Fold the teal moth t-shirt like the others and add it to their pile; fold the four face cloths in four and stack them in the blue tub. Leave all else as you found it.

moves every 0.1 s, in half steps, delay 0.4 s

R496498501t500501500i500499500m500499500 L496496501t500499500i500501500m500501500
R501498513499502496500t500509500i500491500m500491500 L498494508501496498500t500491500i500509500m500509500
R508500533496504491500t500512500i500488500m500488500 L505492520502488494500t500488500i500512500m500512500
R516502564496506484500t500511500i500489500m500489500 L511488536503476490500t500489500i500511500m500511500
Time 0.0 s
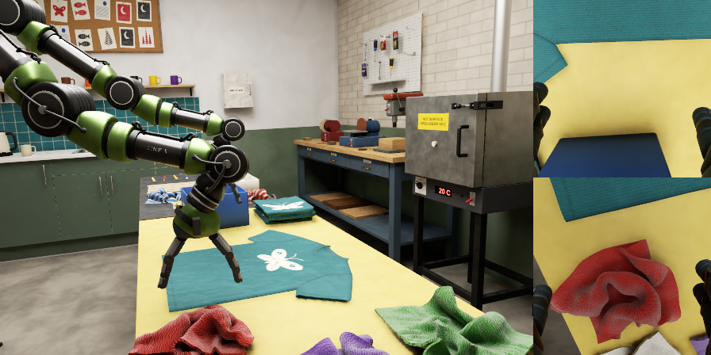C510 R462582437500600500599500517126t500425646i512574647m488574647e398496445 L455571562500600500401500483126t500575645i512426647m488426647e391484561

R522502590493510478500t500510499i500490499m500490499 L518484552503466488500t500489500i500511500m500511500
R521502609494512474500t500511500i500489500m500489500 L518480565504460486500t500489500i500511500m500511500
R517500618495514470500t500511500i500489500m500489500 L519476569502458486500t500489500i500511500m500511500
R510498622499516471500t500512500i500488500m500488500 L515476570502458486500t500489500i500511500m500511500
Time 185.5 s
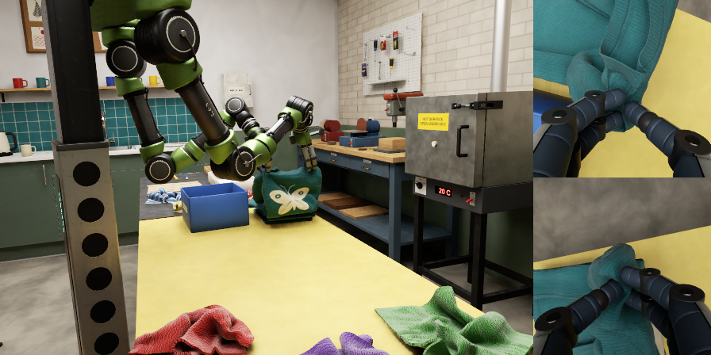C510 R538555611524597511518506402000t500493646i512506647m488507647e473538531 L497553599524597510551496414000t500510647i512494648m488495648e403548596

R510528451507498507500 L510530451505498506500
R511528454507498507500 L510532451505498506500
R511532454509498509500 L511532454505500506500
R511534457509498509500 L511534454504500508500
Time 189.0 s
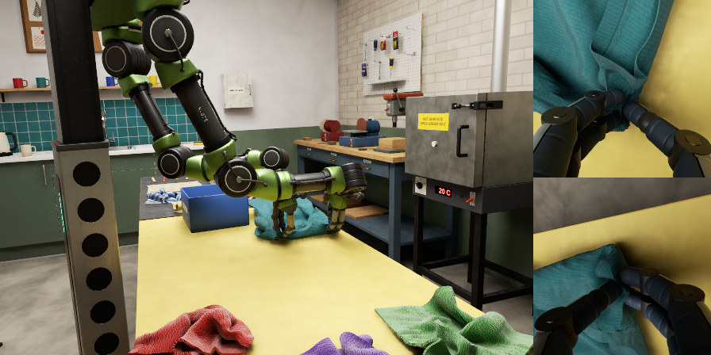C510 R549597568488593536515537408000t500493646i512506647m488506647e475543508 L508597556491595529550530419000t500510647i512494648m488495648e422541581

L497498500
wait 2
R500498497t500525485i500481490m500479489 L498498499t500472484i500522488m500523487
R499500494t500511492i500493494m500492494 L499500494t500486491i500509494m500509493
R500500493t500491499i500511499m500510499 L500500493t500506498i500490498m500489498
R499500492t500481500i500519500m500519499 L500500490t500517499i500482499m500483498
R500498490t500478501i500521501m500521500 L501498491t500519500i500479500m500478499
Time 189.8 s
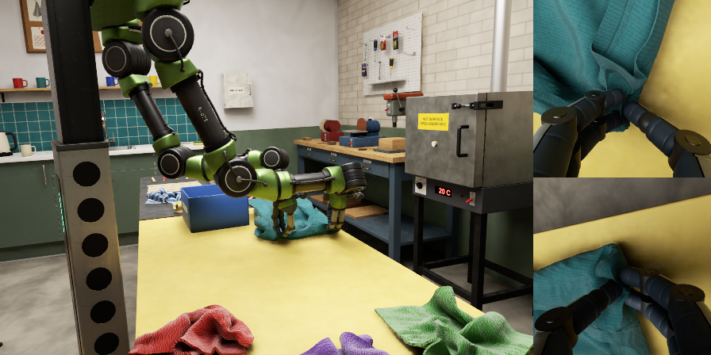C510 R549597568489593536515537408000t500493646i512506647m488506647e475543508 L508597556491595529550530419000t500510647i512494648m488495648e422541581

R500498490t500484501i500514501m500515501 L501500491t500514501i500485501
R501498491t500494500i500505500m500506500 L500500493t500505500i500493500m500492500
R500500493t500499500 L499500492i500499500m500498501
R500500493t500501500m500499500 L499500492
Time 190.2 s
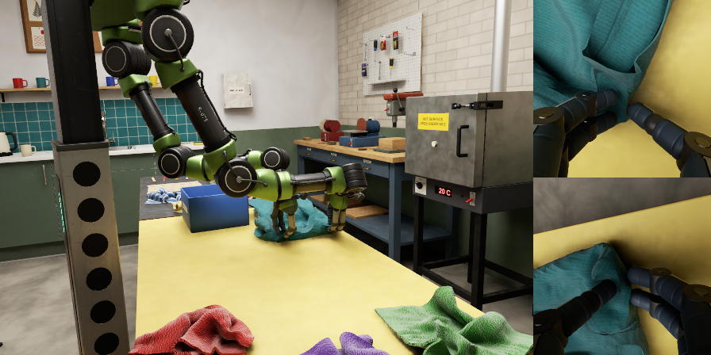C510 R549597567489593536515537408018t500482645i512518646m488517646e475543508 L508597555491595529550530419017t500519645i512484646m488485646e422541580

R501500491 L500500490
R502498487498500499500t500501500 L502498487
R504498481497500498500 L505498479498500499500
R506496470495500497500 L506496470496500499500
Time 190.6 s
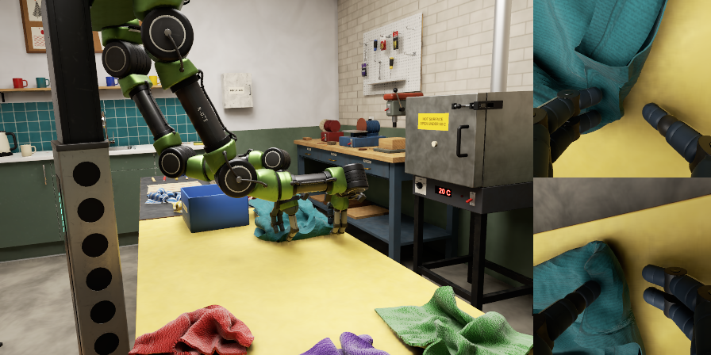C510 R550597565489593536515537408038t500472645i512526647m488527646e475543508 L509598553491595529550530419037t500527645i512474647m488473646e423540580

R509496463494500498500 L509496463494500498500
R511494457494500498500 L510496458492500497500
R511492457492500497500 L510492458492500497500
R511484461492500497500 L508484461491500496500
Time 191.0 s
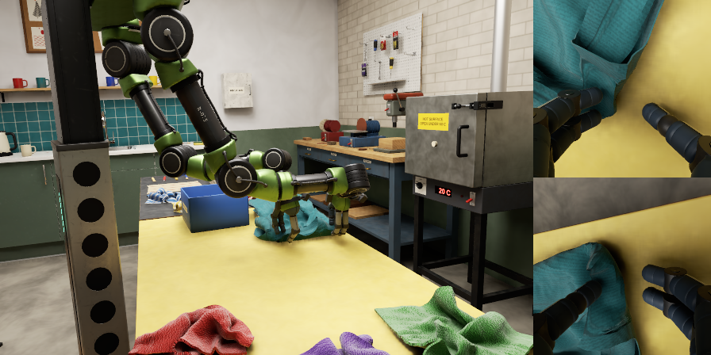C510 R551598563489593535516536408037t500473645i512526647m488526647e476543507 L510598551491595529550529419037t500527645i512474647m488474647e424540579

R509474467493500495500 L506474467492500494500
R507464476493500495500 L502464477490500493500
R506456482493500493500 L499458484491500491500
R505454486493500493500 L495454489491500491500
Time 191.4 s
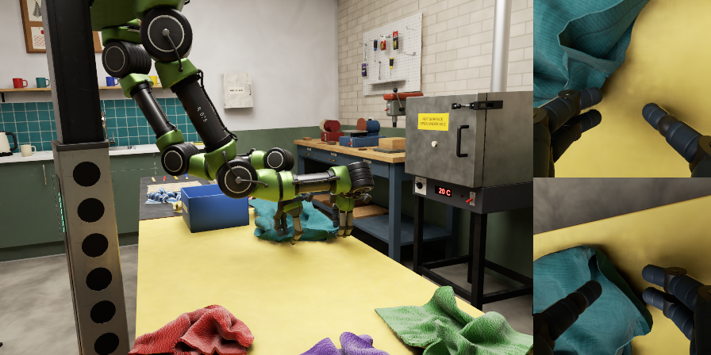C510 R553597555491595531516532407037t500473645i512526647m488526647e476543505 L512597543492597525551525417036t500527645i512474647m488474647e427538576

R505452489496500492500 L496452492493502493500
R504452491495500494500 L496452492493502493500
R504452491496502495500 L496452492493500493500
R503452492495500494500 L496454492493500493500
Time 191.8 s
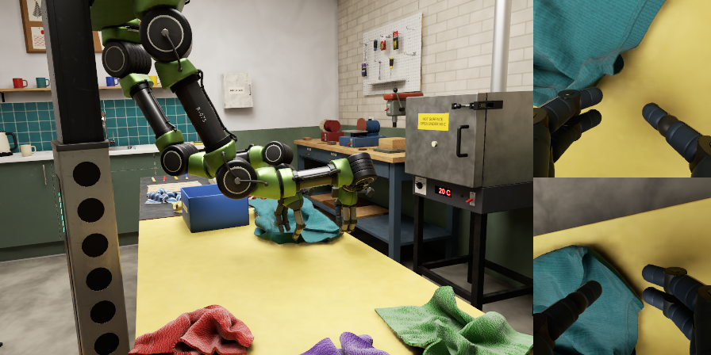C510 R555591551493596528517529406037t500473645i512526647m488526647e476543504 L513591539496598520551519416036t500527645i512474647m488474647e426538576

R503452492496500492500 L495454494493500493500
R503456492496500492500 L495456494493500493500
R503460492 L496460495495500494500
R502468494498500496500 L496468495495500497500
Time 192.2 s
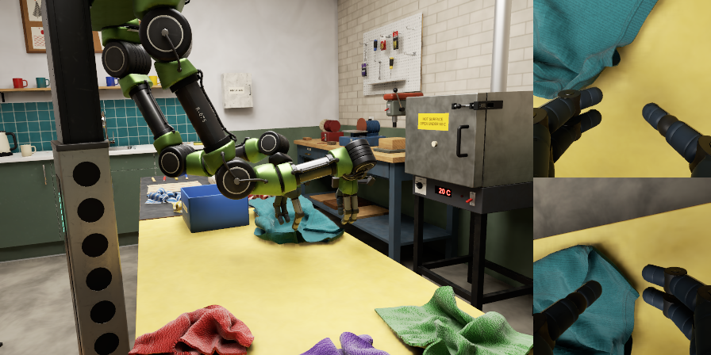C510 R556583549497597525518525405037t500473645i512526647m488526647e476543504 L512583538501599516552513415036t500527645i512474647m488474647e424539576

R502476497 L497476498497500498500
hold
R498492499498500499500 L497492500
R497496500
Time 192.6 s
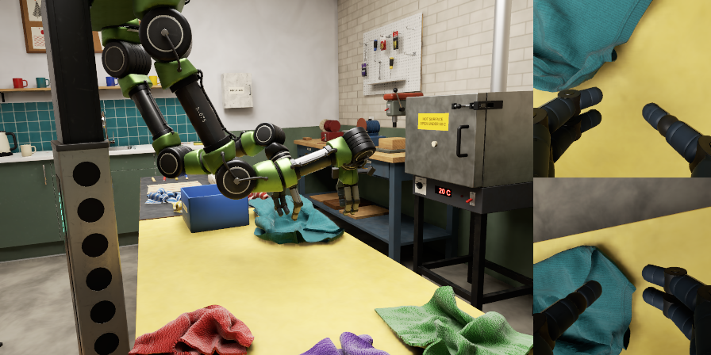C510 R557576548501597523518522404037t500473645i512526647m488526647e476543504 L512576537505599512552508415036t500527645i512474647m488474647e423540577

hold
hold
hold
L493498517498500499500
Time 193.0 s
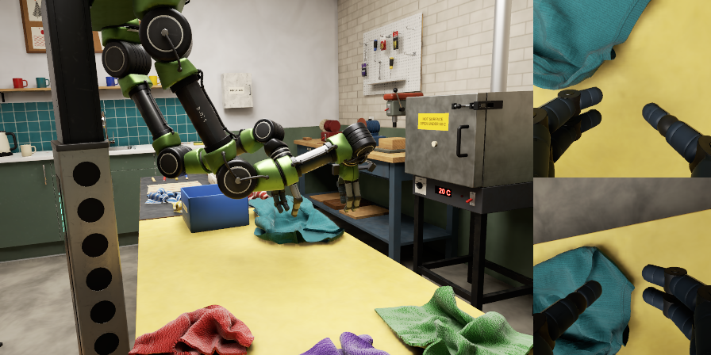C510 R557574547502597522519522404037t500473645i512526647m488526647e476543504 L512574536505599511552507415036t500527645i512474647m488474647e422540577

L488496538497500500500
L482492563494500501500
L476490581493500503500
L474490592492502504500
L472490595492502504500
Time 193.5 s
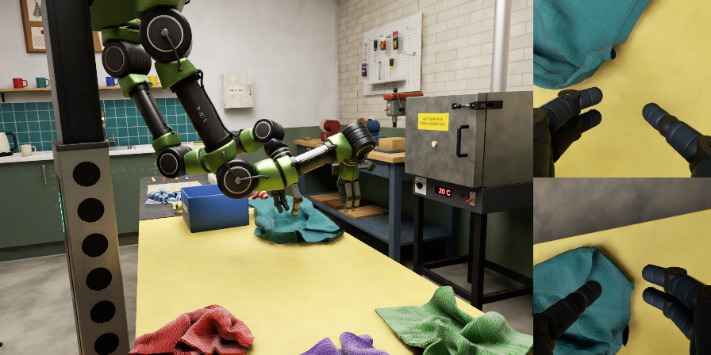C510 R557574547502597522519521404037t500473645i512526647m488526647e476543504 L512574537506599511552506415036t500527645i512474647m488474647e421541578

L472490595492500504500
L472490595494500505500
L473490589494500505500
L478490580494500505500
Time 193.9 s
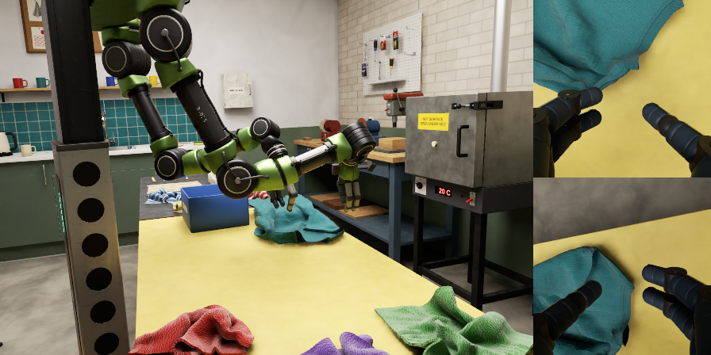C510 R557574548502597522519521404037t500473645i512526647m488526647e476543504 L508573551504600507552503414036t500527645i512474647m488474647e417544585

L481492560
L485494546496500502500
L490496525
L495498514
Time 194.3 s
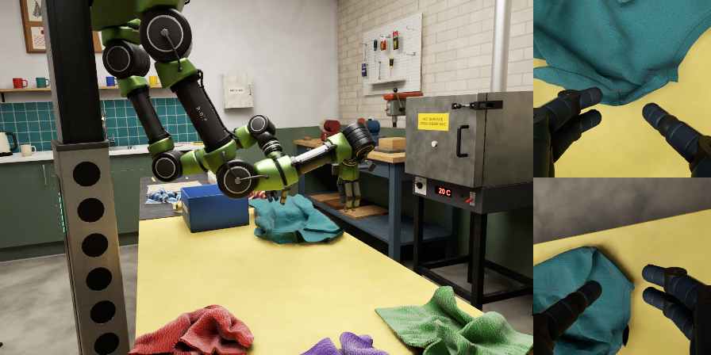C510 R557574547502597522519521404037t500473645i512526647m488526647e476543504 L504571565502600503552501414036t500527645i512474647m488474647e414545589

hold
hold
hold
R491498509t500503500i500497500m500497500 L500498517500494500500t500504500i500496500m500496500
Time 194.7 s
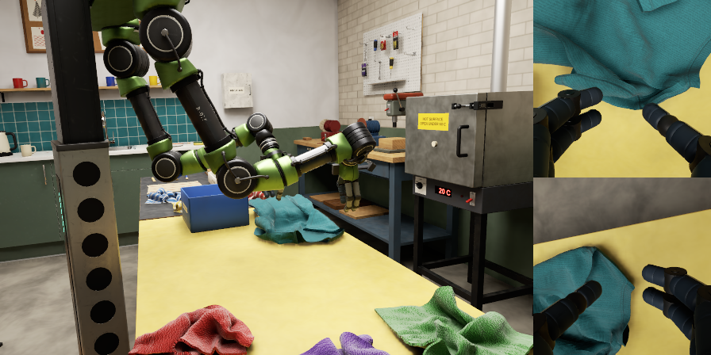C510 R557574547502597522519521404037t500473645i512526647m488526647e476543504 L502570574500600500552500414036t500527645i512474647m488474647e412546592

R486498517497502500500t500506499i500495499m500495499 L501498537500486500500t500513500i500487500m500487500
R479500527494504501500t500503500i500497500m500497500 L504496564500476500500t500520500i500479500m500479500
R476500534493504500500t500508498i500493499m500494499 L504496581500470500500t500525500i500474500m500474500
R471500541493504500500t500499500i500500501m500500501 L507496593500466500500t500527500i500473500m500473500
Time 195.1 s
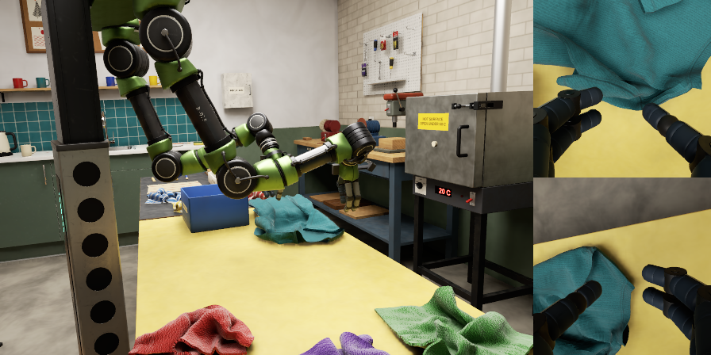C510 R557574547502597522519521404037t500473645i512526647m488526647e476543504 L502570574500600500552500414037t500527645i512474647m488474647e412546592

R470500542493504500500i500501500m500501500 L508496596501464498500t500527500i500472500m500473500
R470502542492504501500 L508496596503464500500t500519500i500478499m500479499
R471502541491504499500t500498501 L506496595503464500500i500487499
R470504542491504499500m500501500 L505496597500464500500t500505499
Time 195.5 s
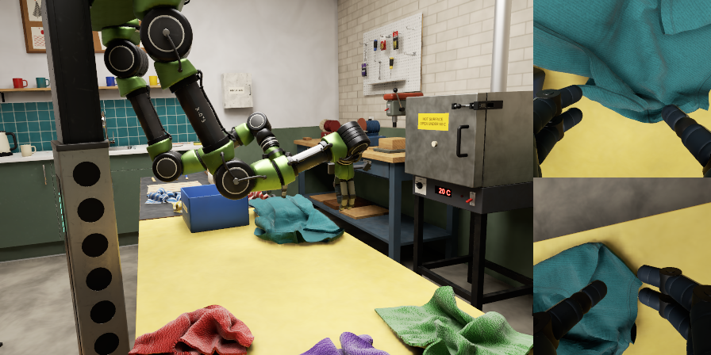C510 R554574552502598519517519403025t500479644i512521646m488521646e474543506 L503570584500600499563500422081t500550646i512452647m488452647e412546594

R468506541490504500500 L505498597500462500500
R467508543492504501500 L503500596500460500500
R467510543492502501500 L503502593501460498500
R470512542 L501504589501460498500t500501500
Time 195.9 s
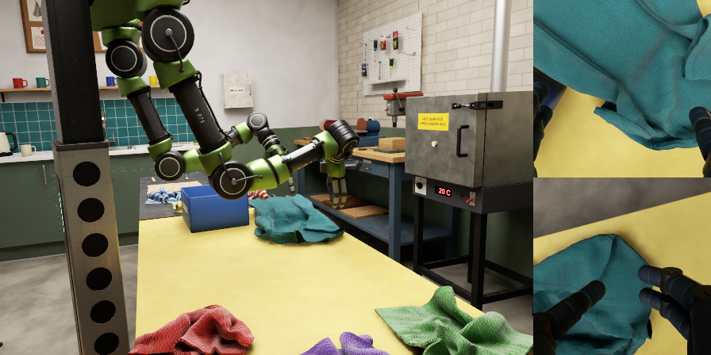C510 R550575559502599514515514402030t500476645i512523646m488523646e472544508 L505570601500600500578500437126t500573646i512426646m488427647e412546598

R470514542494500501500 L500504586503460500500
R468516541493500503500 L498504582502458501500
R468518541492500501500 L496506581502458501500
R469518540492500501500 L494508577500458500500
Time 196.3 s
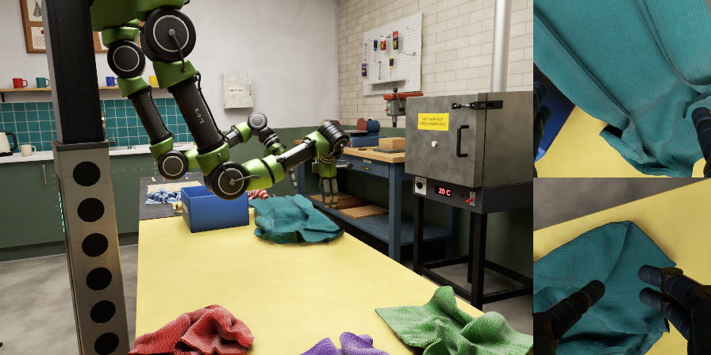C510 R545577566502600509513509401030t500475646i512523646m488523646e469545510 L506570617500600499590500457126t500574645i512426646m488426646e412545601

R471520541494500501500 L495508575501460498500
R473518537494500501500 L495506570501462498500
R474516533494500501500 L495506563501466498500
R480512525 L497504549500474500500
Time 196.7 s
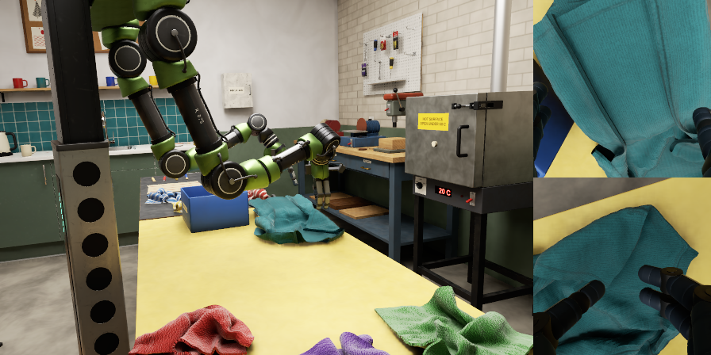C510 R540580573501600505513504401031t500475646i512523646m488523646e467545513 L506571631500600500598500480126t500575645i512426646m488426646e413545604

R484508518 L497502535502480501500
R491504509 L498502520
R495502504
hold
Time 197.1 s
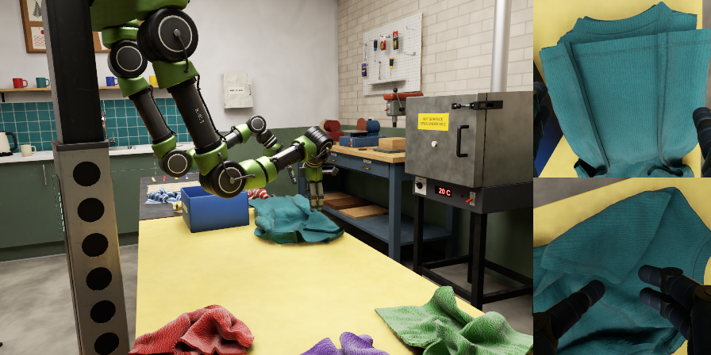C510 R535583579500600501513501401031t500475646i512523646m488523646e466545515 L505572643500600500600500502126t500575645i512426646m488426646e413544607

hold
hold
hold
hold
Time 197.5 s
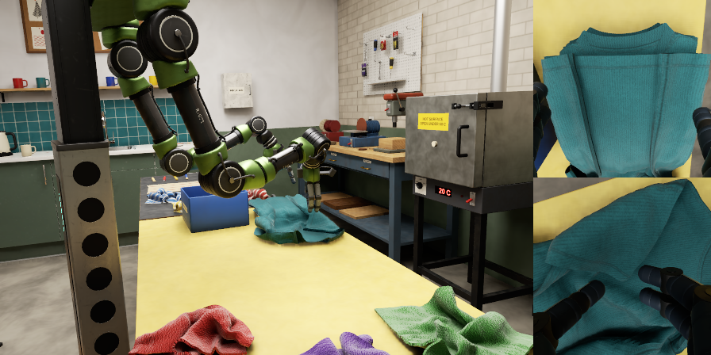C510 R534584581500600500513500401031t500475646i512523646m488523646e466545516 L505573647500600500600500508126t500575645i512426646m488426646e414544608

R500498497 L500498497
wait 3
R498506499 L498506496
R496514499 L499514494500498500500
R496526499 L500526490
R496534499 L500532490
R496538499 L499538487500498500500
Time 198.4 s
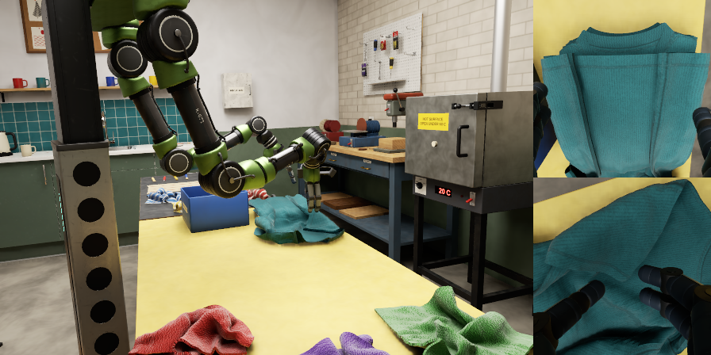C510 R534584581500600500513500401031t500475646i512523646m488523646e466545516 L505573647500600500600500508126t500575645i512426646m488426646e414544608

R493540500 L499540487
R493540500 L500540486501496498500
R493540500 L499538487
R496536499 L501536488
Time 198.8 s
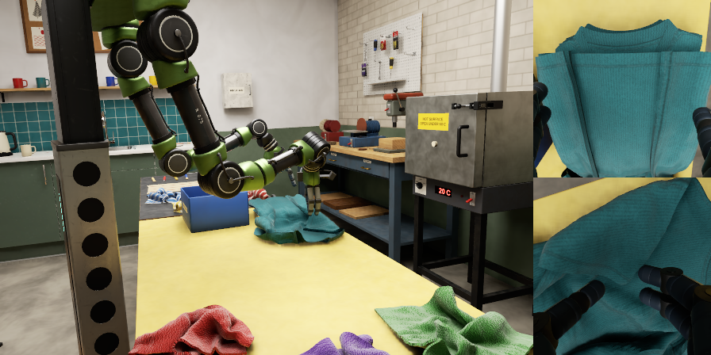C510 R534589581500600500513500401031t500475646i512523646m488523646e465545515 L505577645500600500600500509126t500575645i512426646m488426646e413544607

R496532499 L500532490498498499500
R497526500500500500500 L499526492
R497520500 L499518494
hold
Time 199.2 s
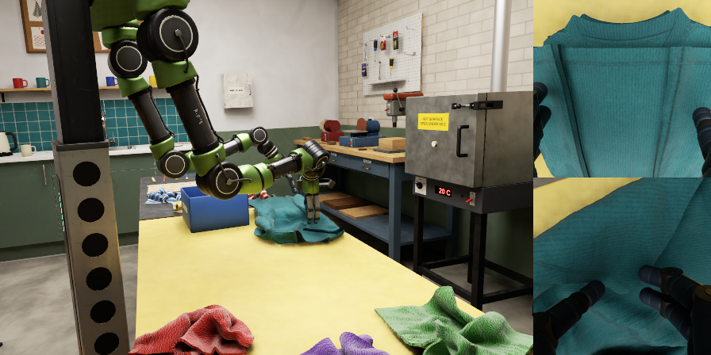C510 R533595581500600500513500401031t500475646i512523646m488523646e464546515 L506583643500600500599500511126t500575645i512426646m488426646e411545606

L500504497
hold
hold
hold
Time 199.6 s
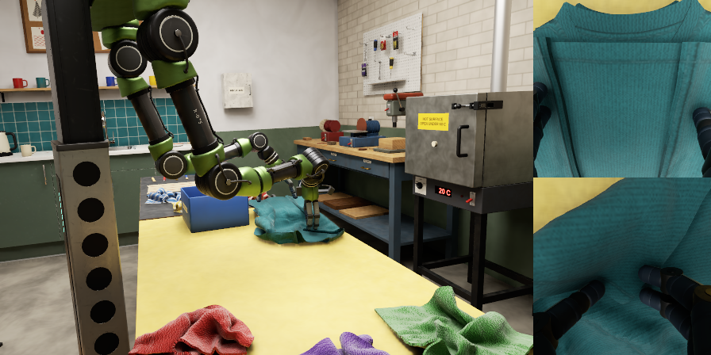C510 R533600581500600500513500401030t500475646i512523646m488523646e464546515 L506589642500600500599500512126t500575645i512426646m488426646e410546605

Rt500505500i500496500m500496500 Lt500491500i500509500m500509500
Lt500487500i500512500m500512500
Rt500505500i500496500m500496500 L500498500t500488500i500512500m500512500
Rt500505500i500496500m500496500 Lt500489500i500511500m500511500
Rt500505500i500496500m500496500 Lt500488500i500511500m500511500
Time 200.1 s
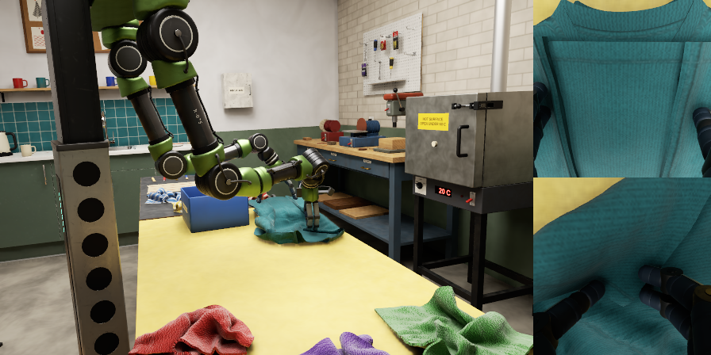C510 R533600581500600500513500401029t500476646i512523646m488522646e463546514 L506589642500600500599500512126t500574646i512428647m488428647e410546605

Rt500505500i500496500m500496500 Lt500488500i500511500m500512500
Rt500505500i500496500m500496500 Lt500488500i500511500m500511500
Rt500505500i500496500m500496500 Lt500488500i500511500m500512500
Rt500505500i500496500m500496500 Lt500489500i500511500m500511500
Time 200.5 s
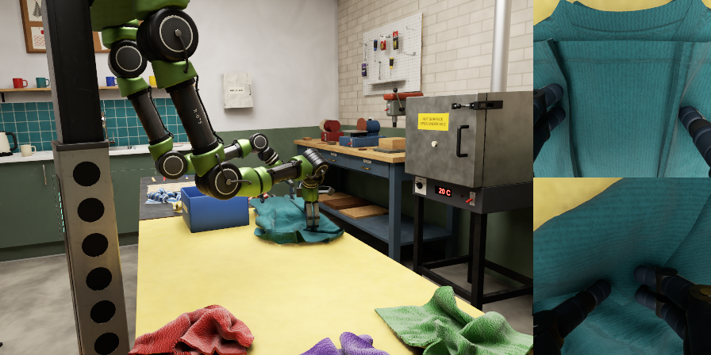C510 R533600581500600500513500401019t500482646i512518646m488518646e464546514 L506589642500600500599500512102t500560646i512441647m488441647e410546605

Rt500505500i500495500m500495500 Lt500490500i500507500
Rt500505500i500495500 Lt500479496i500516498m500516498
Rt500505500i500495500m500495500 Lt500471493i500523496m500523496
Rt500505500i500495500m500495500 Lt500476494
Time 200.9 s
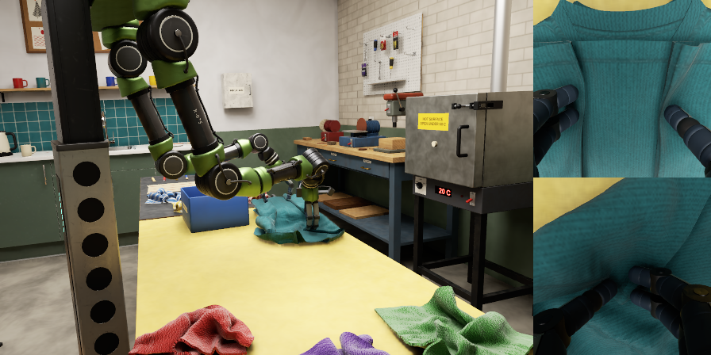C510 R533600581500600500513500401009t500488646i512514646m488514646e463546514 L506589642500600500599500512075t500546646i512454647m488454647e410546605

Rt500506500i500495500m500495500 Lt500488498i500512498m500513498
Ri500495500m500495500 Lt500498502i500505501m500506501
Ri500495500m500494500 Lt500503504i500501502m500502502
Ri500494500m500493499 Lt500504503i500499502m500500502
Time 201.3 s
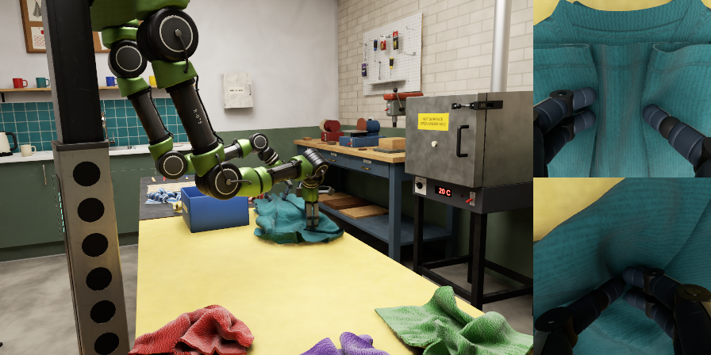C510 R533600581500600500513500401000t500493646i512509647m488509647e464546514 L506589642500600500599500512032t500522642i512473645m488473645e410546605

Rt500508496i500495497m500494497 Lt500502502i500500501m500500501
Rt500518490i500487493m500486493 Lt500501501i500500501
Rt500526484i500481489m500479489 Lt500501501i500500501
Rt500527482i500479488m500478487
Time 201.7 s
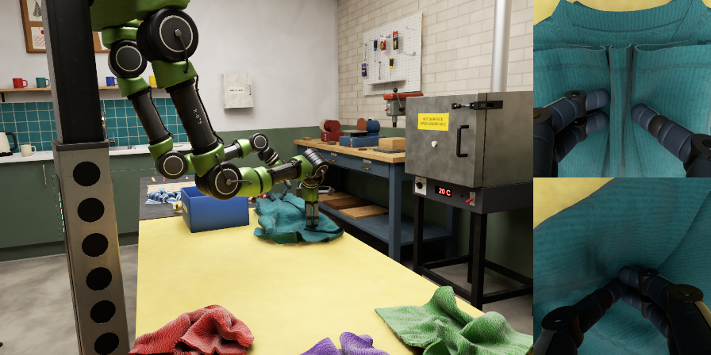C510 R533600581500600500513500401000t500496647i512505648m488507648e464546514 L506589642500600500599500512020t500517643i512480645m488481645e410546605

Rt500524484i500480489m500480489 Lt500501501
hold
L500498500
Lm500500501
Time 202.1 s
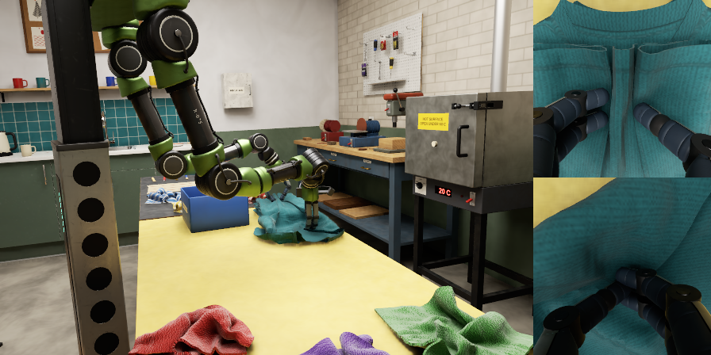C510 R533600581500600500513500401000t500500645i512503646m488503647e463546514 L506589642500600500599500512022t500519644i512480646m488480646e410546605

hold
hold
L500498500
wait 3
L500500500
hold
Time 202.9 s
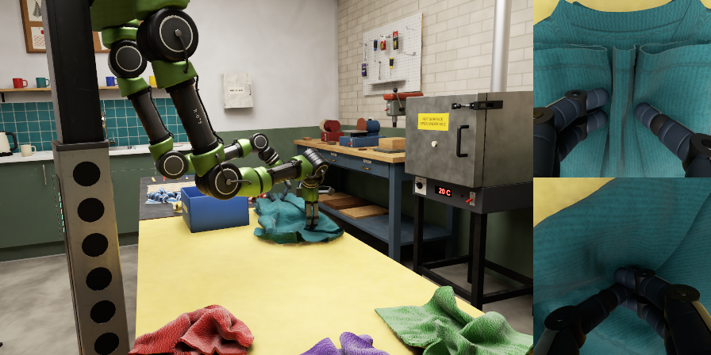C510 R533600581500600500513500401000t500502644i512502646m488502646e463546514 L506589642500600500599500512024t500520645i512480646m488480647e410545605

L500498500
L500498500
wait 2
L500498500
hold
L501498498
hold
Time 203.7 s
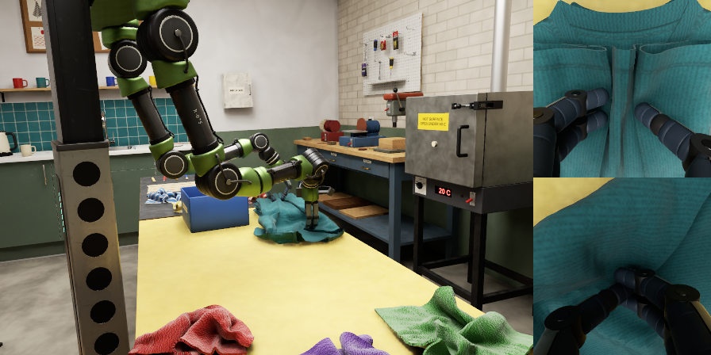C510 R533600581500600500513500401000t500502644i512502646m488502646e463546514 L507589642500600500599500512024t500520645i512480646m488480647e411545605

hold
L500498500
hold
hold
L500500500
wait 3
R498498499t500521486i500482490m500482490 L498494499
R500496500t500511492i500491494m500491494 L498488499t500502500i500499500m500499500
R500492500t500491499i500508499m500508499 L498480499t500505500i500496500m500496500
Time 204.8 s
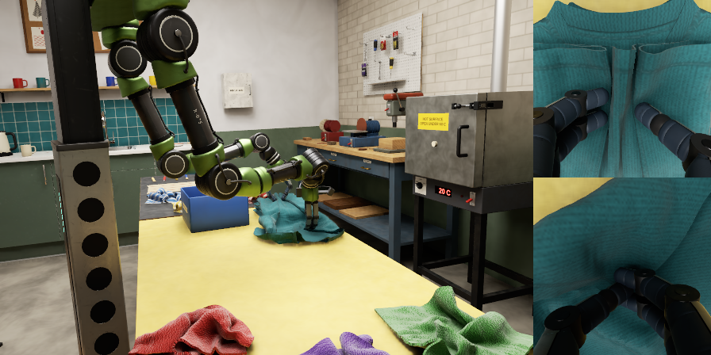C510 R533600581500600500513500401000t500502644i512502646m488502646e463546514 L508589643500600500599500512024t500520645i512480646m488480647e412545606

R502490501t500478502i500517501m500514500 L498476499t500507500i500495500m500495500
R499490502t500480502i500515501m500515501 L498472499i500495500m500495500
R499490502t500481503i500516502m500516502 L498472499
R499490502 L497472500
R502492501t500495500 L496472502
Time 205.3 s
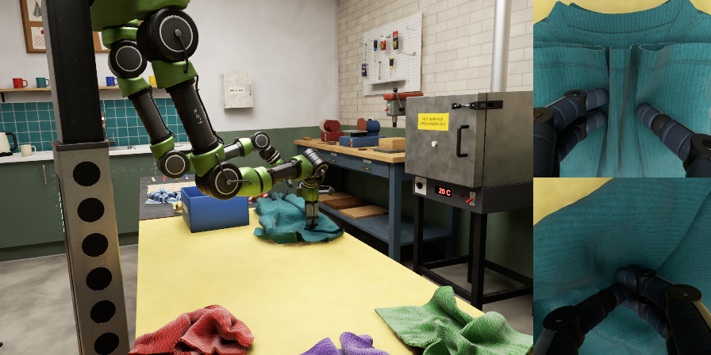C510 R533600581500600500513500401000t500500643i512503645m488504645e464546515 L508587642500600500599500512026t500522645i512479646m488479647e412545606

L496472502502502501500
L494472501500504500500
R500500500 L493472503500506500500
L493472503500506500500
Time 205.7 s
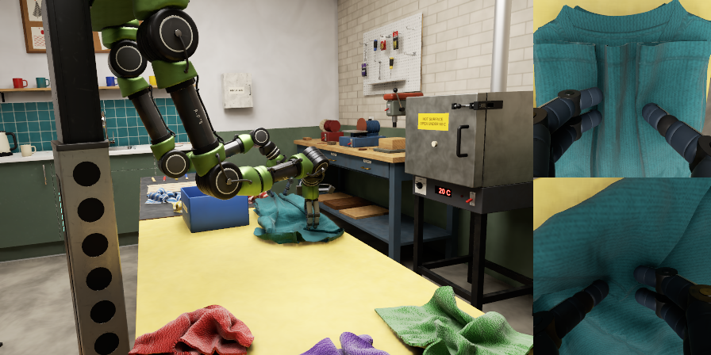C510 R533599582500600500513500401026t500478646i512520647m488520647e464546515 L508583642500600500599500512036t500527645i512474646m488474647e412545606

L492472504
L493472503500504500500
R500500500 L492476501500504500500
L493478503500504500500
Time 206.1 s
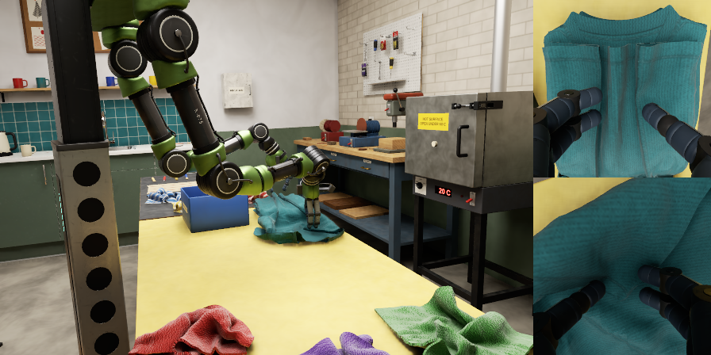C510 R533598582500600500513500401030t500476645i512523647m488523647e464545515 L507578643500600500600500510037t500527645i512474646m488474647e413544606

L494482501500504500500
L494486501
hold
hold
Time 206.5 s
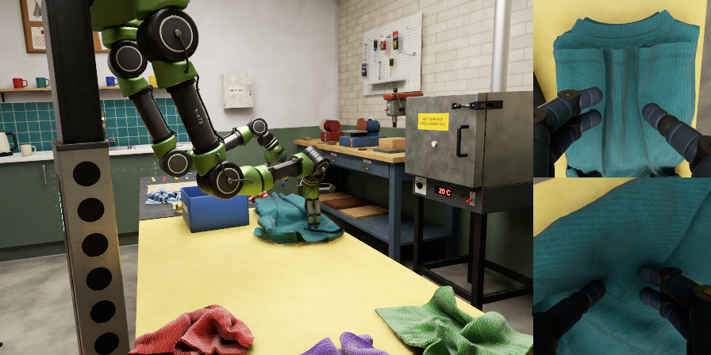C510 R533598582500600500513500401030t500476645i512523647m488523647e464545515 L506574644500600500600500507037t500527645i512474646m488474647e413544607

L498498499
hold
hold
R497502500
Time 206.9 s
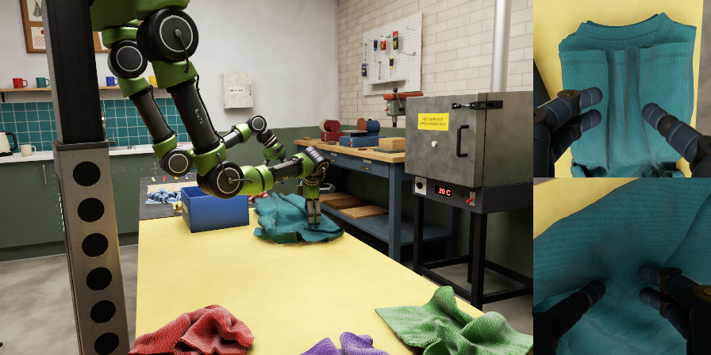C510 R534598582500600500513500401030t500476645i512523647m488523647e465545515 L505572644500600500600500506037t500527645i512474646m488474647e414544608

R497506500
R498510499
R498510499
R498510499
R498508499
R498510499
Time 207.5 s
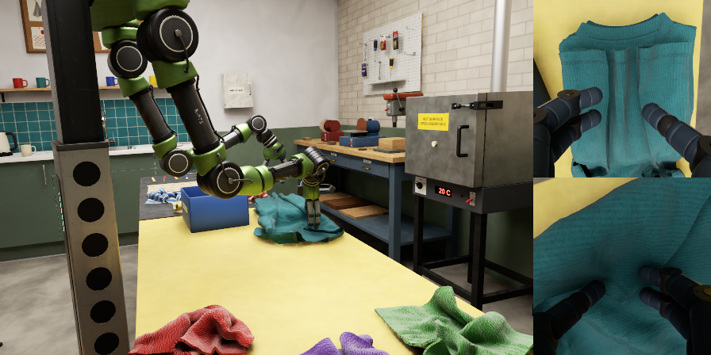C510 R534599582500600500513500401030t500476645i512523647m488523647e465545515 L505572644500600500600500505037t500527645i512474646m488474647e414544608

R498510499
hold
hold
hold
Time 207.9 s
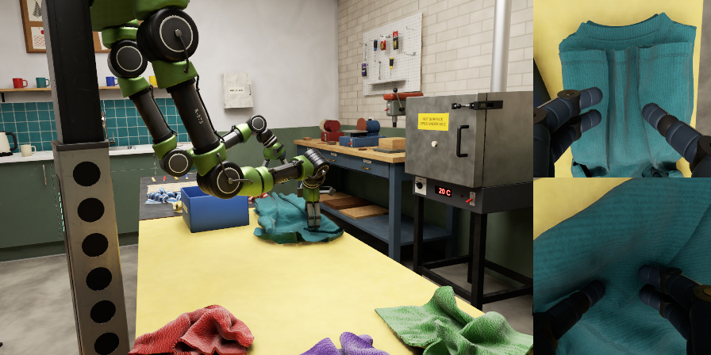C510 R534601582500600500513500401030t500476645i512523647m488523647e465545515 L505572644500600500600500505037t500527645i512474646m488474647e414544608

Ri500501500
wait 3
Rt500504501i500496501m500494500
Rt500504500
Rt500505500i500496500
Rt500506500i500494500m500494500
Ri500494500m500494500
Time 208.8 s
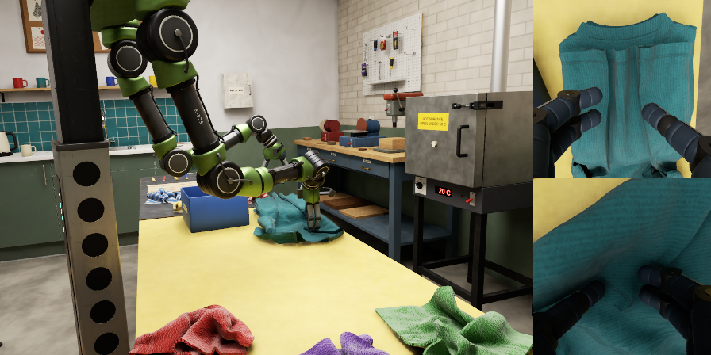C510 R534602582500600500512500401030t500476645i512523646m488523647e465545515 L505572644500600500600500505037t500527645i512474646m488474647e414544608

Rt500505500m500494500
Rt500506500i500495500m500494500
Rt500506500i500494500m500494500
Rt500506500m500494500
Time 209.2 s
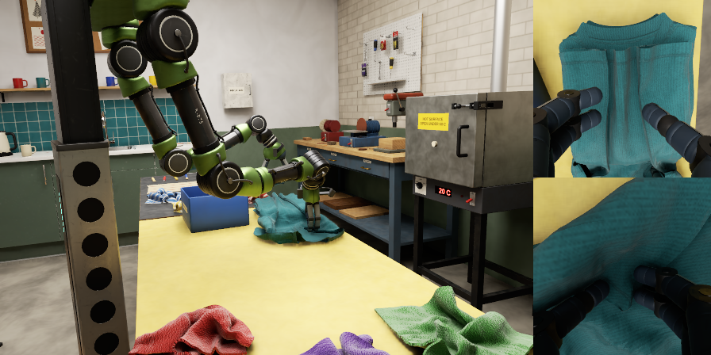C510 R534602582500600500512500401019t500481646i512518647m488516647e465545515 L505572644500600500600500505037t500527645i512474646m488474647e414544608

Rt500506500i500494500m500493500
Rt500506499i500494499m500493499
Rt500507499i500494499m500493499
Rt500502500i500494500m500493499
